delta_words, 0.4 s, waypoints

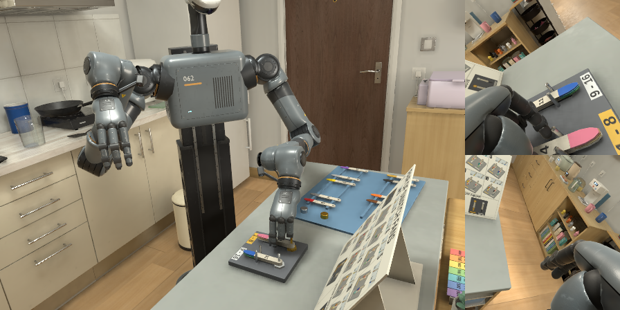R -283 272 807, 0 100 0, 28 0 -96, 96, tips 17 -13 122, 29 106 123, 6 107 125, -18 107 121. L 87 557 840, -3 100 -1, 29 2 96, 13, tips 16 -26 123, 25 -67 125, 6 -44 72, -13 -40 65. Base. Camera 596, -3 34 94, 100 7 0

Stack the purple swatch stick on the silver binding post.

R right 0 tipaway 0t500500500 L right 2 up 19 away 3 tipnear 1 tipleft 1 open 1t500501500i499500500m500500502r500500501 B500500500
